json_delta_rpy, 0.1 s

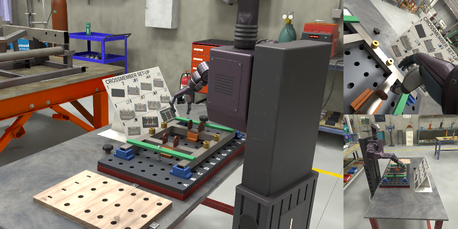R 467 -167 133, 0 -1 -100, 89 46 0, 49, tips 12 8 104, 20 70 105, 5 70 105, -8 33 53, -18 34 48. Base. Camera -581 863 588, 70 -65 -31, -67 -74 3

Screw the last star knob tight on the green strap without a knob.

{"arm": {"position": {"x": 10.3, "y": 22.3, "z": 0.5}, "ring": {"ring_x": 0.0, "ring_y": 0.0, "ring_z": 1.5}, "little": {"little_x": 1.0, "little_y": -0.9, "little_z": 1.2}}}
